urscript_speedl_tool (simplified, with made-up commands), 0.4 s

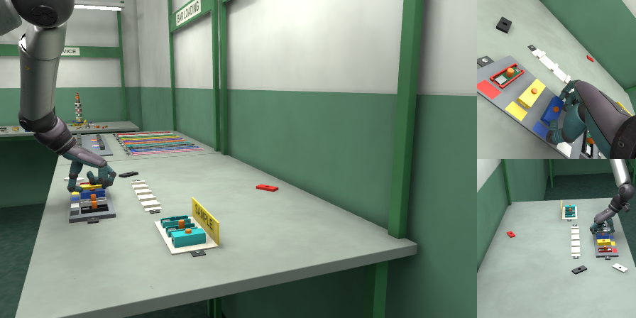R -387 279 1004, 0 100 0, 87 0 49, 29, tips 15 17 107, 16 77 106, 6 44 74, -10 40 66, -21 39 60. Base. Camera 302, 0 19 98, 100 1 0

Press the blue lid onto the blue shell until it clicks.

speedl(in_tool([-0.001, -0.003, 0.004, 0.00, 0.00, 0.00]), a=5)
rq_move(177)
set_thumb([0.003, 0.001, 0.000])
set_index([0.001, -0.001, 0.003])
set_middle([0.000, 0.000, 0.000])
set_ring([0.000, 0.000, 0.000])
set_little([0.000, 0.000, 0.000])
set_base([0.000, 0.000, 0.000])
